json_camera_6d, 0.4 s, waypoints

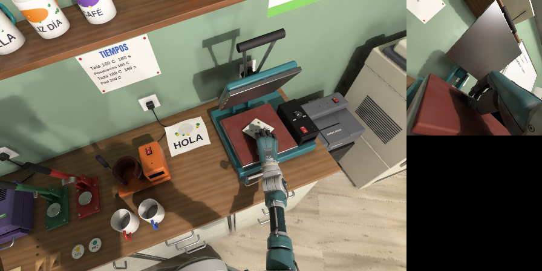R 227 4 940, 1 -44 90, -13 -89 -43, 2, tips 15 37 124, 22 54 126, 4 55 124, -12 53 121, -28 52 109. Camera 951, -12 -51 -85
{"arm": {"position": [0.227, 0.004, 0.940], "rotation": [-0.992, 0.110, 0.067, -0.128, -0.893, -0.431], "gripper": 0.002, "thumb": [0.015, 0.037, 0.124], "index": [0.022, 0.054, 0.126], "middle": [0.004, 0.055, 0.124], "ring": [-0.012, 0.053, 0.121], "little": [-0.028, 0.052, 0.109]}}

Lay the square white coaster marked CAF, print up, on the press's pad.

{"arm": {"position": [0.227, 0.006, 0.945], "rotation": [-0.992, 0.110, 0.067, -0.128, -0.894, -0.430], "gripper": 0.000, "thumb": [0.016, 0.047, 0.121], "index": [0.021, 0.047, 0.123], "middle": [0.004, 0.055, 0.124], "ring": [-0.012, 0.051, 0.120], "little": [-0.028, 0.053, 0.109]}}
